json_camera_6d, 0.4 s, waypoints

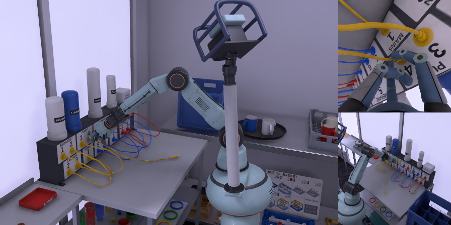R -408 145 1835, -64 54 55, -68 -72 -9, 22, tips 0 28 101, 15 -9 137, -3 -11 132. Base. Camera 889, 2 -94 -33
{"arm": {"position": [-0.408, 0.145, 1.835], "rotation": [-0.349, 0.434, -0.830, -0.685, -0.723, -0.090], "gripper": 0.022, "thumb": [0.000, 0.028, 0.101], "index": [0.015, -0.009, 0.137], "middle": [-0.003, -0.011, 0.132]}, "base": [0.000, 0.000, 0.000]}

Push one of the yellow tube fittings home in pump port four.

{"arm": {"position": [-0.428, 0.141, 1.843], "rotation": [-0.356, 0.432, -0.829, -0.679, -0.729, -0.088], "gripper": 0.011, "thumb": [0.000, 0.027, 0.100], "index": [0.003, -0.001, 0.136], "middle": [0.005, -0.005, 0.130]}, "base": [0.000, 0.000, 0.000]}
